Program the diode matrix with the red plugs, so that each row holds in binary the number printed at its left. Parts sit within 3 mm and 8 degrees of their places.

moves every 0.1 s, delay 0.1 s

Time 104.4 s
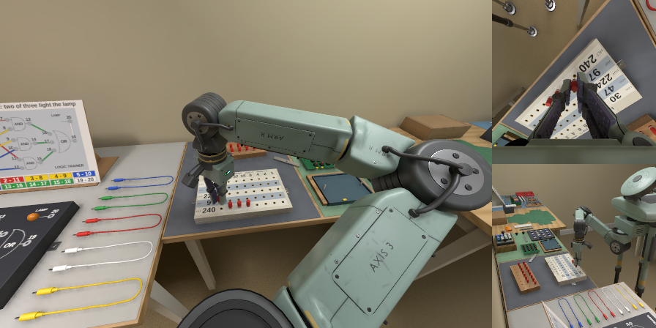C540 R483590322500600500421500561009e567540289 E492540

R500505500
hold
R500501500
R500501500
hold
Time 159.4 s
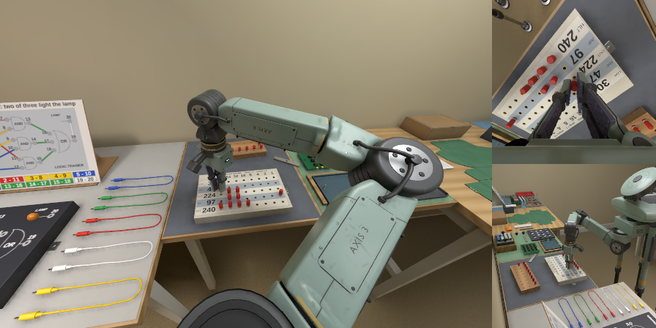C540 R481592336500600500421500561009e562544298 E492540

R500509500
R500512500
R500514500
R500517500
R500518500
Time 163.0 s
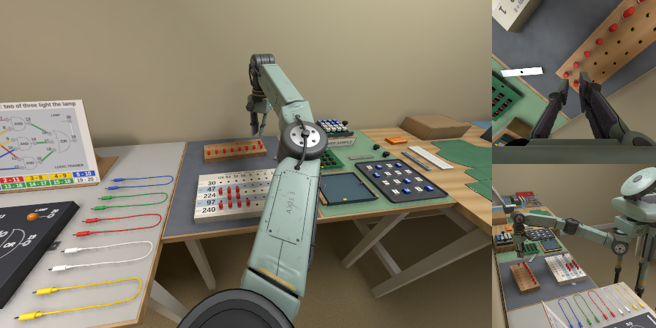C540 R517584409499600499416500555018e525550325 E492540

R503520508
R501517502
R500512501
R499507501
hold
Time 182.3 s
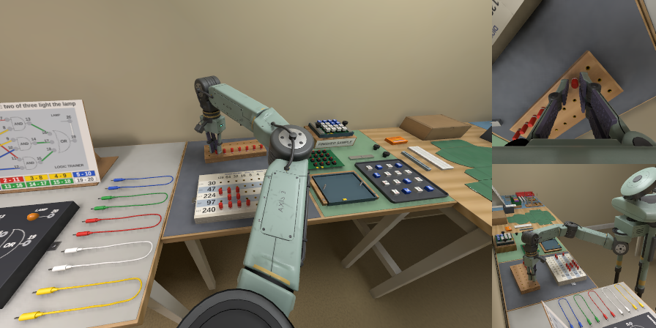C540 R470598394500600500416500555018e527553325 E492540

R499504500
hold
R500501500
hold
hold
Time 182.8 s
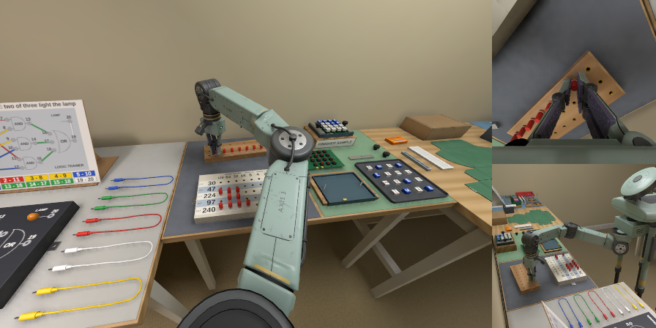C540 R470599394500600500416500555010e527553325 E492540

R500496500
R500489500
R500480499
R501474498
R509472491
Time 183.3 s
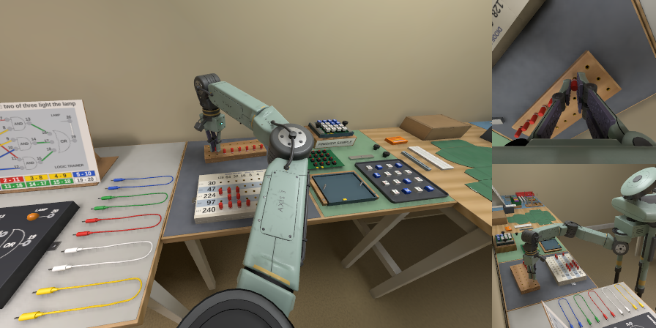C540 R470592393500600500416500555009e526550325 E492540

R518474482
R528478472500501500500
R534483466500502500500e542486475
R536490463499502500500
R538494462499502500500
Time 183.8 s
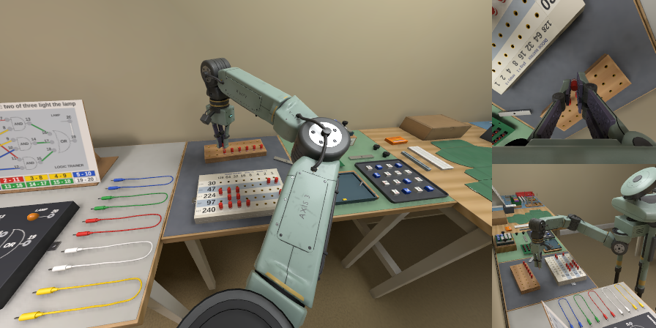C540 R482582381500600501417499556009e539544317 E492540

R538497461499502500500
R538499461499502500500
R538501461499503500500
R538503462
R535504464498502500500
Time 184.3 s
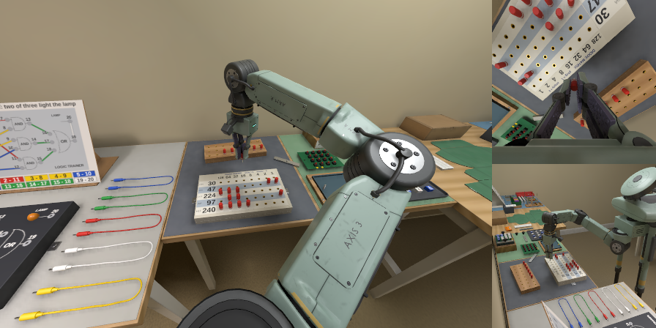C540 R501582361500600501419499559009e560543300 E492540

R531506469498502500500
R525508475499502500500
R520510479
R511513488
R504517496
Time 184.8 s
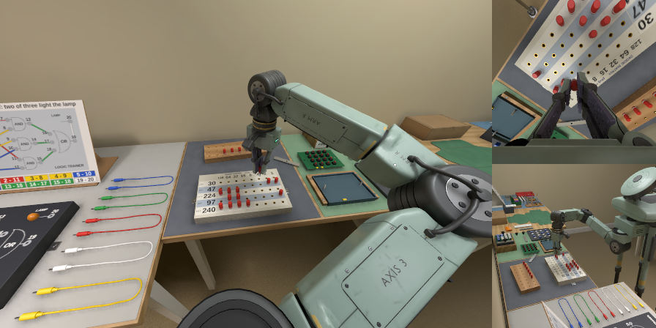C540 R515586347500600501421499561009e574547283 E492540

R500516500
R499512501
R500507500
R500505500
hold
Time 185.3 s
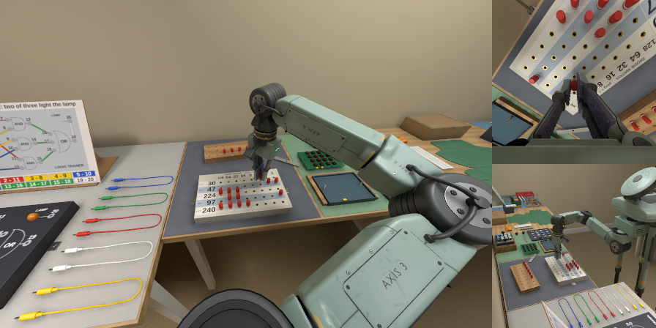C540 R515592347500600500421500561009e575550283 E492540

R500502500
hold
hold
hold
R500502500
R500505500
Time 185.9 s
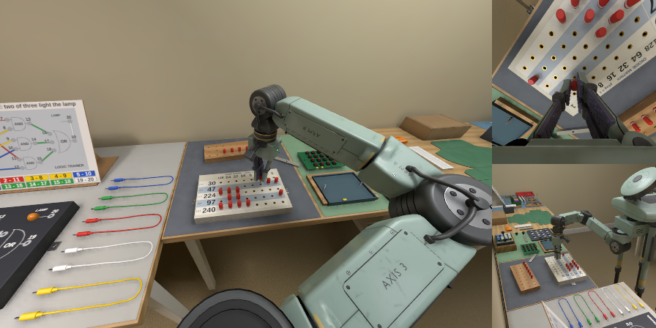C540 R515592347500600500421500561009e576551283 E492540

R500508501
R500511501
R500514500
R500518500
R500517500
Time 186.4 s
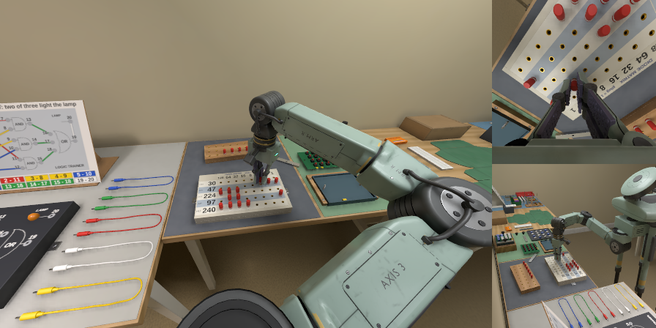C540 R515597348500600501421500561009e576553283 E492540

R500516500
R500513500
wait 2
R500507500
R500502500499500500510
R500500500499500500509
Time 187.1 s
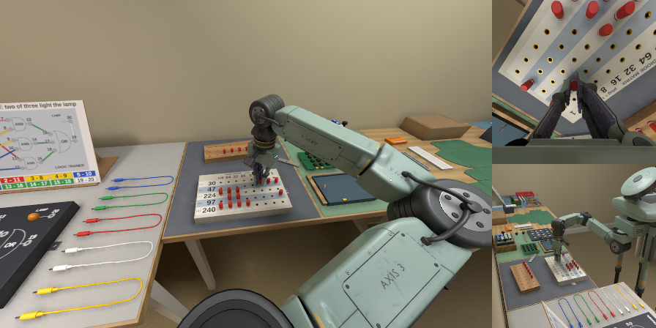C540 R515598347500600500421500561010e576553283 E492540

hold
hold
hold
hold
R500494500
R500488500
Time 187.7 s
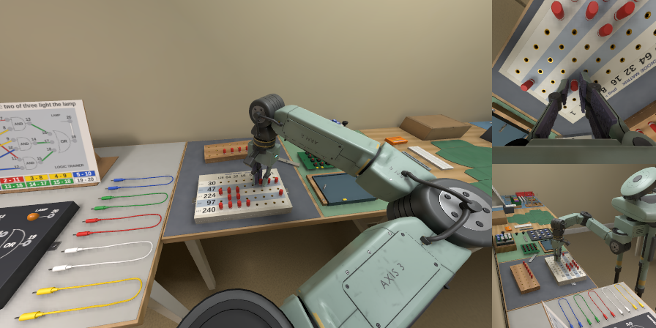C540 R515597347500600500421500561018e576553283 E492540

R500480501e496487499
R497474504
R489473514
R480476526500499500500
R473484536500498500500
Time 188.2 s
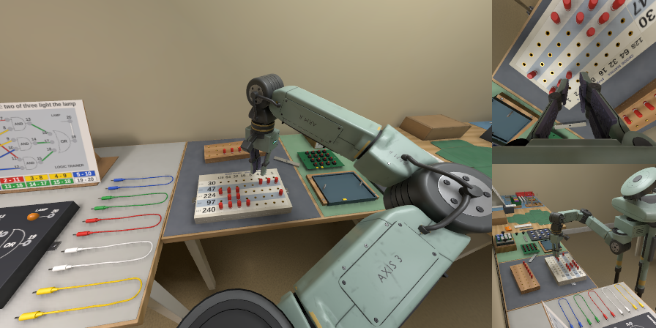C540 R511585353500600500421500561018e570545288 E492540

R468488542500498500500
R465493545501498500500
R465497546501498500500
R465500546501497500500
R465502546501497500500
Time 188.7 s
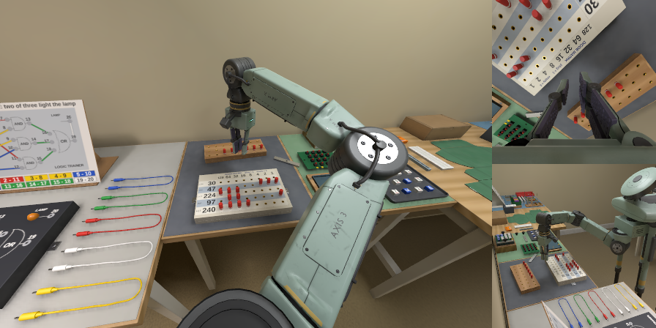C540 R494581375499600499418500558018e550543309 E492540

R467504543501497499500
R470506539
R475509533502498500500
R481512526
R489517516501499500500
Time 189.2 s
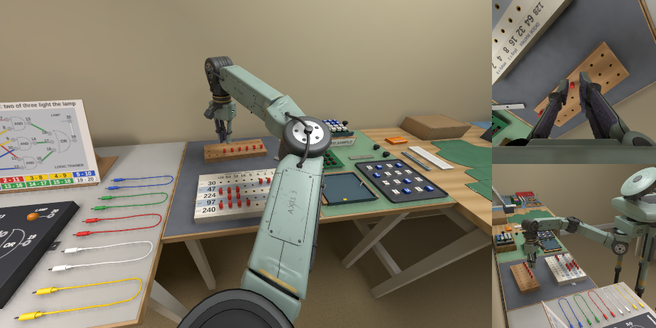C540 R479584394500600499416500555018e529546322 E492540

R496519506
R500517501
R501513500
R501508500
R500504500
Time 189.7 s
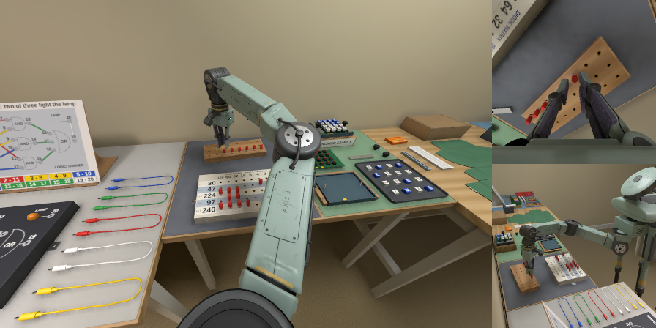C540 R478591395500600500416500554018e529549323 E492540

R500501500
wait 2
R500505500
R500510500
R500514500
R500514500
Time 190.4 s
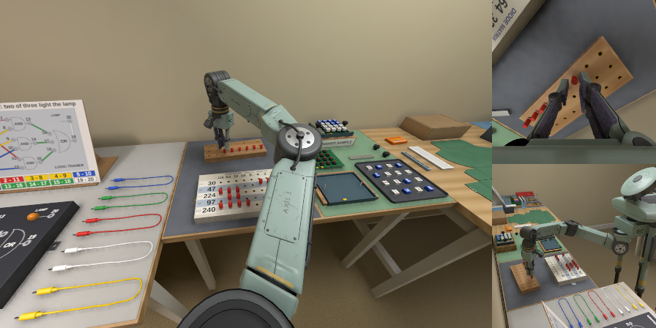C540 R478595395500600500416500554018e531551323 E492540

R500512500
R500508500500500500482
R500504500
hold
R500501500
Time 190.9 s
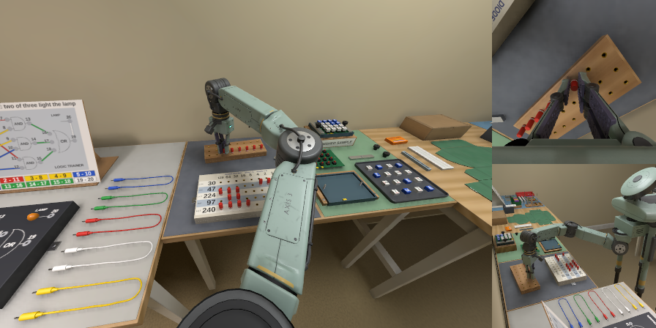C540 R478599395500600500416500554011e531553324 E492540

hold
hold
R500495500
R500489500
R500479499
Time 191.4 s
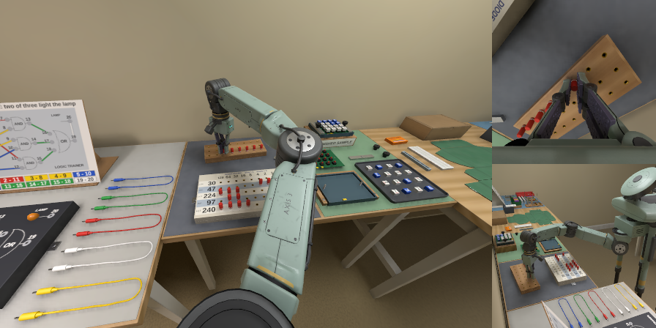C540 R478599395500600500416500554009e531553324 E492540

R502473497
R508472487
R515474476500501500500
R522478464500502500500
R527483457499503500500
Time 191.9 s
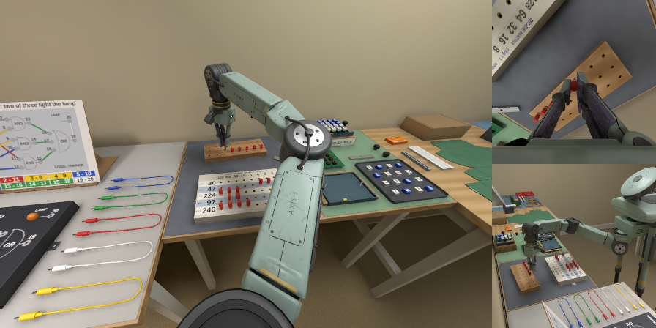C540 R482585388500600501416500555009e539545317 E492540

R529490453499503500500
R529495452
R529499451499502500500
R529502452498503500500e539498462
R528504455498503500500
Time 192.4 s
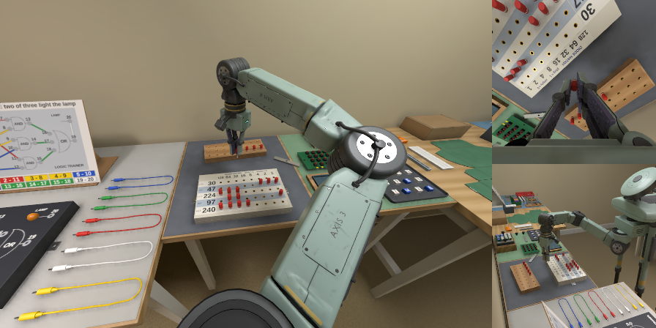C540 R497581364500600501419499558009e560543299 E492540

R525505459499502500500
R520508467499502501500
R515511475
R509515486499501500500
R503517495
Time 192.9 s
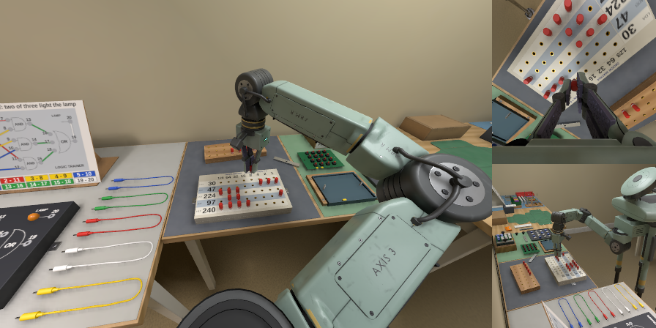C540 R508586347500600501421499561009e572546286 E492540

R500515499
R500512500
R500507500
R500505500
R500503500
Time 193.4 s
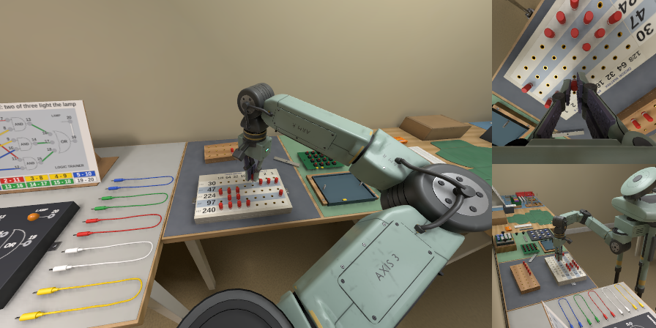C540 R508591346500600500421500562009e573548286 E492540

hold
hold
hold
R501503500
R501505500
R500509500
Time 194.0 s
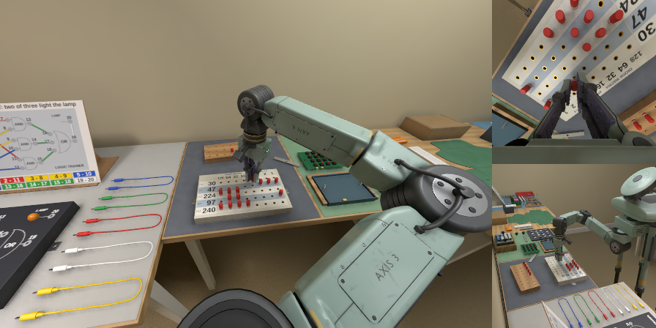C540 R508593346500600500421500562009e573549286 E492540

R500511500
R500514500
R500517500
R500518501
R500518501
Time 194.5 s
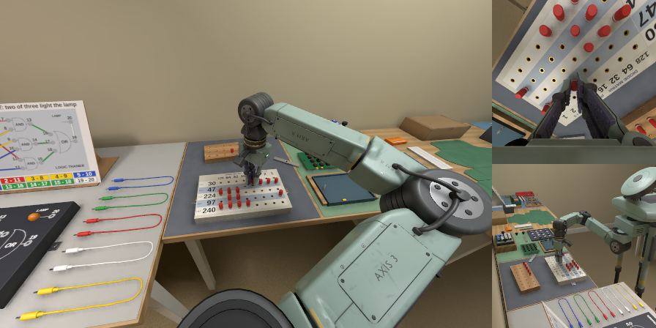C540 R508597347500600501421499561009e574552286 E492540

hold
hold
R500507500
R500502500499500500510
R500501500
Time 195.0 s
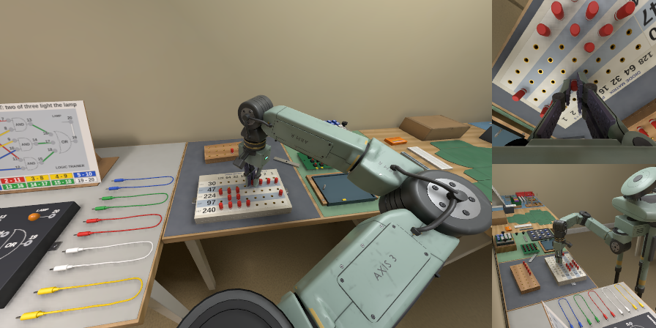C540 R508598346500600501421500562009e574552286 E492540

hold
hold
R500499500
hold
hold
hold
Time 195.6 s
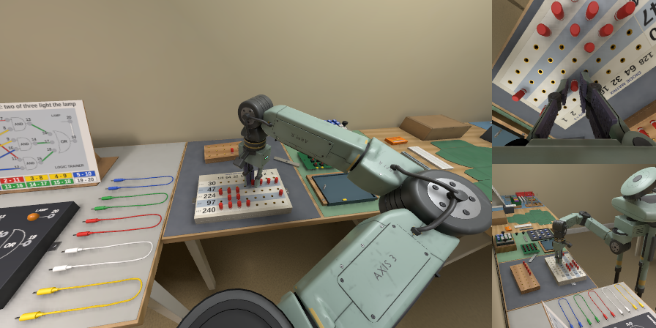C540 R508598346500600500421500562019e574552286 E492540

R500495500
R500489500
R500480501
R499475503
R495474513500499500500
R489476526
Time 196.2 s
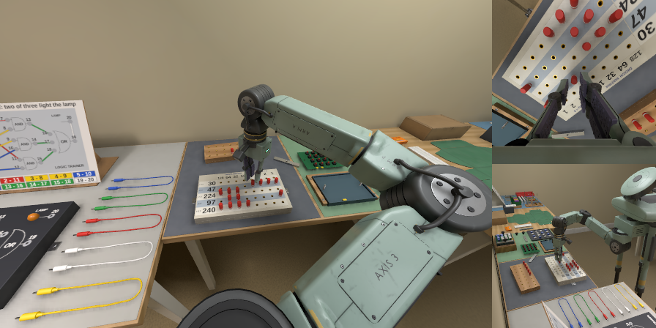C540 R508591347500600500421500562019e573548286 E492540

R483482538500498500500
R480487545500498500500
R480492548500498500500
R479496550501498499500
R479500550501497499500
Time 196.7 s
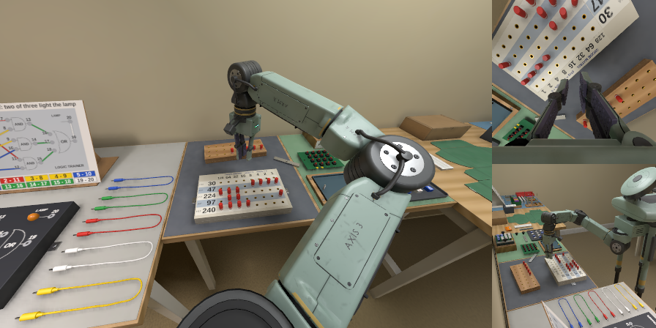C540 R500582366499600499419500559019e559544302 E492540

R479502549
R481504545501498500500
R482506541502498500500
R485509535502498500500
R488512528501498500500
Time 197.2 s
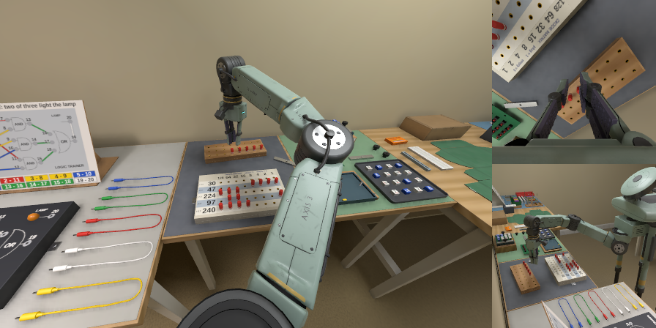C540 R490582389500600499417501556019e538545318 E492540

R494517517
R498520506
R501517501
R501512500
R500507500
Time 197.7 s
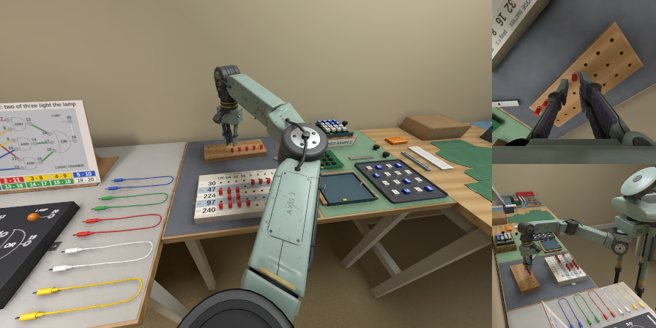C540 R487591397500600500416500554019e533550322 E492540

R500504500
R500502500
hold
hold
hold
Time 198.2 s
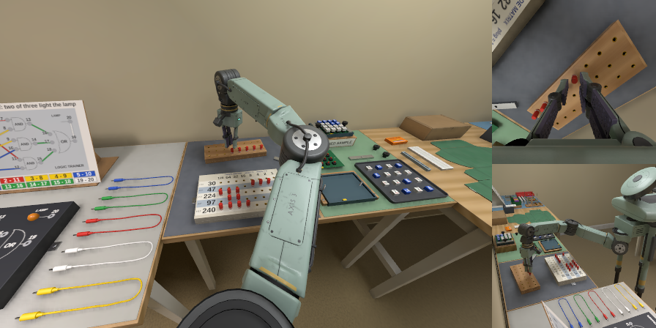C540 R487592397500600500416500554019e533551322 E492540

R500505500
R500510500
R500514500
R500514500
R500511500
R500508500500500500481
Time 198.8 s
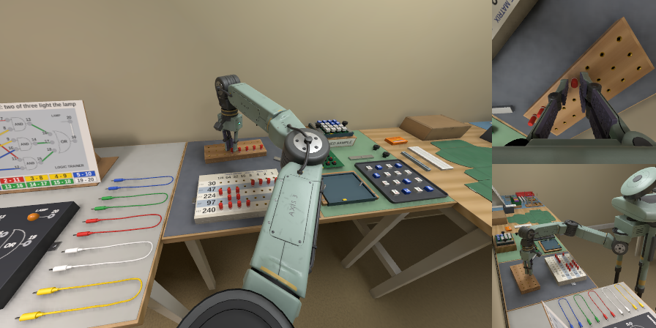C540 R487598397500600500416500554019e535554322 E492540

R500504500
R500502500
hold
hold
hold
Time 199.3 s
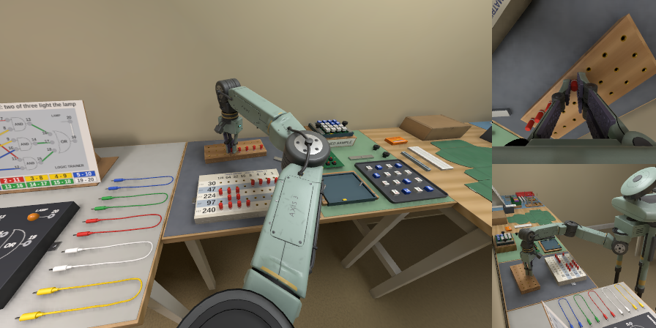C540 R487599397500600500416500554010e535554322 E492540

hold
R500495500
R500489500
R500481500
R500475498
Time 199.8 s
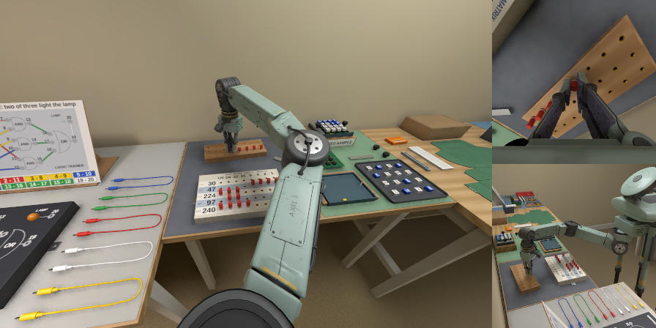C540 R487597397500600500416500554009e535553322 E492540

R502471488
R503472475500501500500
R506477462500502500500
R507484454500502500500e533485475
R508490449499503500500
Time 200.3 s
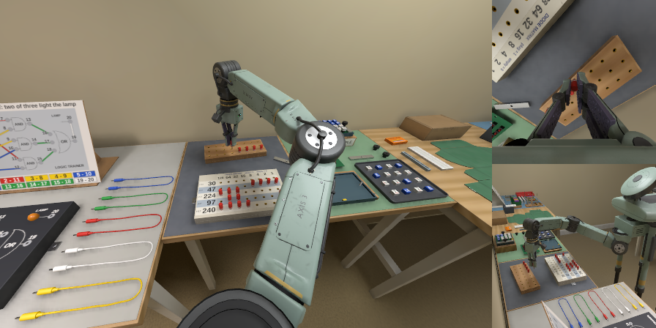C540 R488584388500600501417500555009e540546317 E492540

R508494447
R508499447498502500500
R508502447499503500500
R507504451
R507505456499502501500
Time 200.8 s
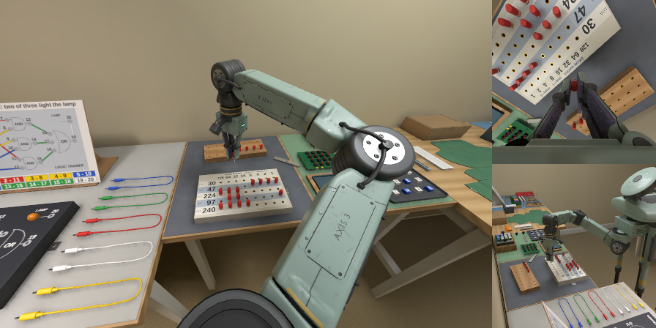C540 R492582359501600502420500559009e560542300 E492540

R505508464498502501500
R504511472
R502515484499501500500
R501517495
R500516500
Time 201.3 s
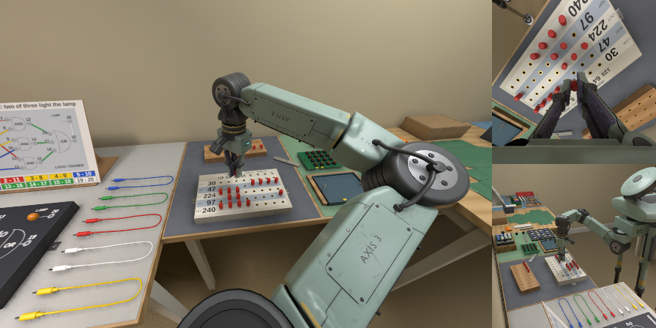C540 R494586345500600501421500561009e566544293 E492540

R500512500
R500507500
R500504500
R500503500
hold
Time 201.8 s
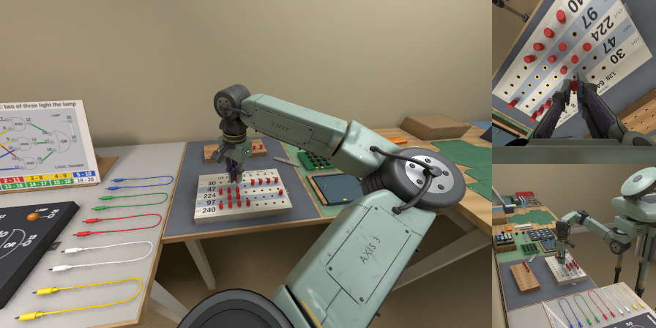C540 R494592344500600500421500561009e567546293 E492540

hold
hold
R500503500
R500505500
R500509500
R500511500
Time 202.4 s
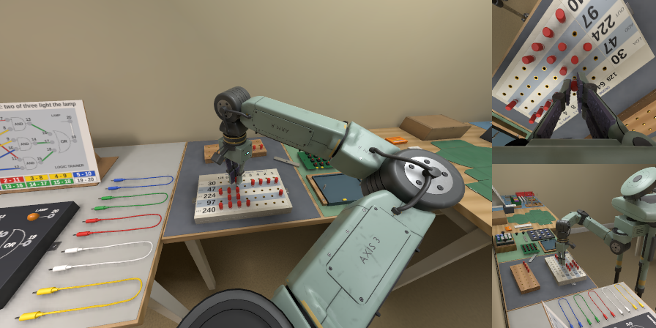C540 R494593344500600500421500561009e567547293 E492540

R500513500
R500515500
R500517500
R500515500
R500512500
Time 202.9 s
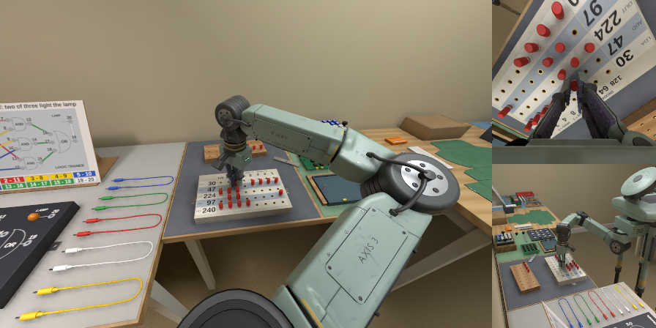C540 R494598345500600501421499561009e568549294 E492540

hold
hold
R500507500
R500502500499500500510
R500501500
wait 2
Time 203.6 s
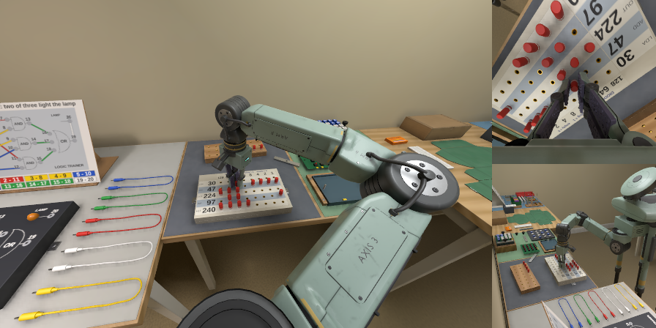C540 R494598344500600500421500561019e568549294 E492540

R500499500
hold
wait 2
R500495500
R500489500
R500481501
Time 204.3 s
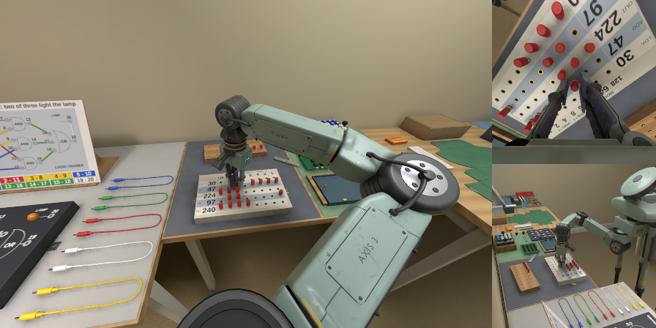C540 R494597344500600500421500561019e568548294 E492540

R500476503e494486499
R500473514
R500475527500499500500
R500481540500498500500
R501487547500498500500
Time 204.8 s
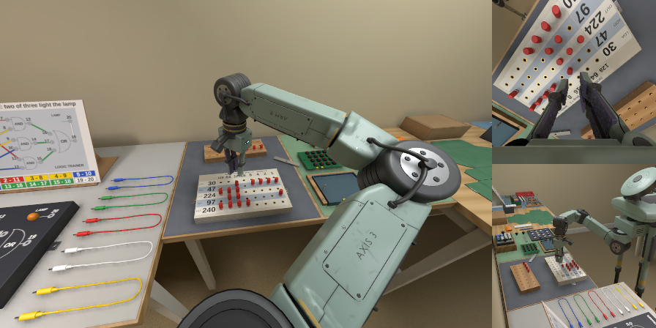C540 R494585350500600500421500561019e564543296 E492540

R501492552500498499500
R501496554501498499500
R500500553501497500500
R501503552501497500500
R501505549
